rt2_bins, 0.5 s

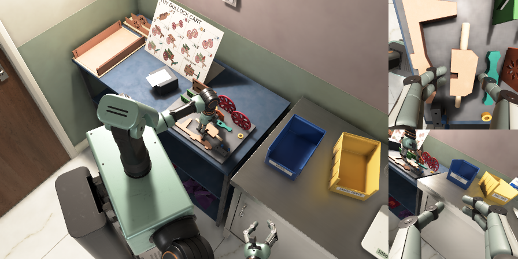R 400 -175 176, 69 66 -29, 71 -56 42, 34, tips 0 -26 145, 12 25 146, -12 25 146. L 461 362 42, -1 0 -100, 95 31 -1, 60, tips 0 57 145, 12 -20 147, -12 -20 147. Base. Camera 4 -401 1367, 25 50 -83, 89 -45 0

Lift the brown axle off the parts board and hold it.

0 128 128 128 128 128 128 187 128 128 128 128 128 128 128 128 128 128 128 125 128 128 128 145 128 123 128 128 131 128 128 131 128 128 128 128
